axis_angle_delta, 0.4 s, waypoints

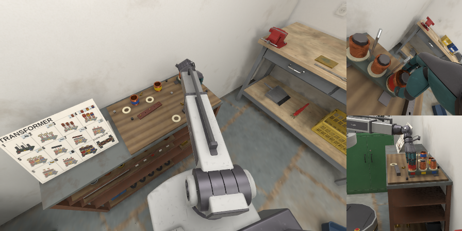R 716 -238 109, 0 -1 -100, 35 -94 1, 50, tips 16 14 122, 22 78 123, 4 80 123, -12 72 119, -27 74 108. Base. Camera 22 148 837, 54 -18 -82, -32 -95 0

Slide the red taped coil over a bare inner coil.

position: 0.0 0.0 0.1; rotation: -0.99 -0.14 -0.07 0.1; gripper: 5.1; thumb: 0.0 -0.1 0.0; index: 0.0 0.1 0.0; middle: 0.0 0.1 0.0; ring: 0.0 0.1 0.0; little: 0.0 0.1 0.0
base: 0.0 0.0 0.0
